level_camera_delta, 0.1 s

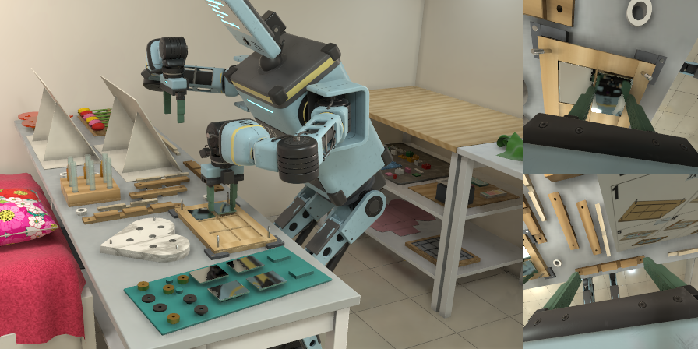R -263 514 1963, 0 100 0, -46 0 89, 110. L -91 694 1662, 0 100 -1, 89 1 45, 55. Base. Camera 727, 1 34 94, 100 -3 0

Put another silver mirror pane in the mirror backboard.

R500500500 L500503500500500500490 B500500500
